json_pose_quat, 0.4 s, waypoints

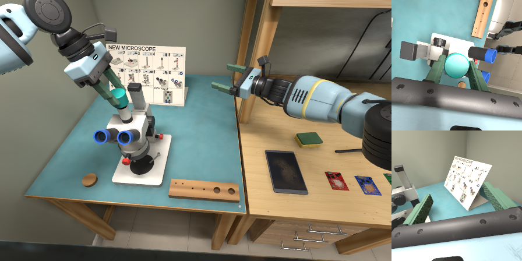R 737 -64 299, 53 85 -7, 84 -51 18, 102. L 533 239 351, 4 -35 -94, -100 1 -5, 45. Base. Head 3 47. Camera 134 4 648, 68 3 -73, 5 -100 0
{"right": {"position": [0.737, -0.064, 0.299], "rotation": [0.275, -0.604, -0.412, -0.624], "gripper": 0.102}, "left": {"position": [0.533, 0.239, 0.351], "rotation": [0.109, 0.688, -0.703, 0.142], "gripper": 0.045}, "base": [0.000, 0.000, 0.000], "head": [0.051, 0.820]}

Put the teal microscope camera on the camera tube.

{"right": {"position": [0.736, -0.064, 0.300]}, "left": {"position": [0.533, 0.239, 0.347], "rotation": [0.109, 0.689, -0.703, 0.143], "gripper": 0.036}, "head": [0.057, 0.820]}
